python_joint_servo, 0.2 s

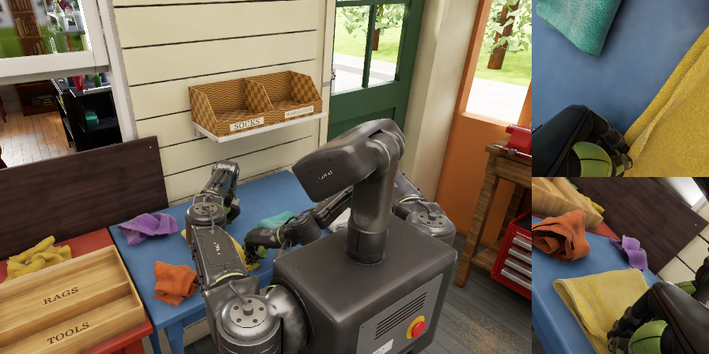R joints 92 33 -110 131 19 -64 91, 427 -3 826, 28 17 -95, 82 48 32, 0, tips 14 42 124, 21 50 125, 5 51 126, -13 48 122, -28 50 109. L joints 90 -9 -94 32 84 -73 -60, 647 0 833, 37 55 -75, -1 81 59, 0, tips 17 -48 124, 20 -61 126, 4 -42 122, -13 -48 122, -28 -50 110. Torso joints 298. Base. Camera -300 399 1536, 75 -47 -46, -54 -84 -2
right.servo_j([1.604, 0.582, -1.919, 2.280, 0.338, -1.110, 1.592])
right.gripper.move(0.000)
right.move_thumb(0.014, 0.042, 0.124)
right.move_index(0.021, 0.050, 0.125)
right.move_middle(0.005, 0.051, 0.126)
right.move_ring(-0.013, 0.048, 0.122)
right.move_little(-0.028, 0.050, 0.109)
left.servo_j([1.576, -0.153, -1.644, 0.557, 1.468, -1.270, -1.055])
left.gripper.move(0.000)
left.move_thumb(0.017, -0.048, 0.124)
left.move_index(0.020, -0.061, 0.126)
left.move_middle(0.004, -0.042, 0.122)
left.move_ring(-0.013, -0.048, 0.122)
left.move_little(-0.028, -0.050, 0.110)
torso.move(0.298)
base.move(0.000, 0.000, 0.000)

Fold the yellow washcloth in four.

right.servo_j([1.598, 0.585, -1.916, 2.293, 0.324, -1.134, 1.604])
right.gripper.move(0.014)
right.move_thumb(0.015, 0.029, 0.125)
right.move_index(0.021, 0.064, 0.125)
right.move_middle(0.004, 0.062, 0.125)
right.move_ring(-0.013, 0.063, 0.122)
right.move_little(-0.029, 0.066, 0.110)
left.servo_j([1.577, -0.159, -1.642, 0.546, 1.469, -1.272, -1.059])
left.gripper.move(0.014)
left.move_thumb(0.015, -0.031, 0.124)
left.move_index(0.021, -0.065, 0.125)
left.move_middle(0.003, -0.064, 0.126)
left.move_ring(-0.013, -0.068, 0.123)
left.move_little(-0.029, -0.067, 0.110)
